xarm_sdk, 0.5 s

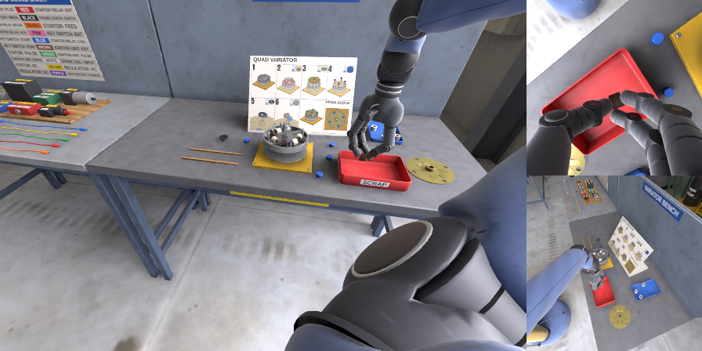R 339 -700 91, 2 0 -100, 100 -6 2, 3, tips 0 -14 176, 15 18 178, -15 5 176. Base. Head -43 39. Camera 113 -66 484, 57 -53 -63, -68 -73 0
arm.set_servo_cartesian([339.2, -700.2, 91.0, 178.8, -0.2, 86.4])
arm.set_gripper_position(15)
arm.move_thumb(0.0, -13.8, 176.0)
arm.move_index(15.2, 17.9, 178.1)
arm.move_middle(-15.2, 5.0, 176.1)
base.move(0.0, 0.0, 0.0)
head.move(-42.9, 38.8)

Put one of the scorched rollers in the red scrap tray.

arm.set_servo_cartesian([320.2, -705.9, 85.0, 179.6, 0.0, 88.6])
arm.set_gripper_position(0)
arm.move_thumb(0.0, -8.3, 174.1)
arm.move_index(15.2, 7.4, 174.1)
arm.move_middle(-15.2, 3.5, 175.7)
base.move(-0.1, 0.0, 0.0)
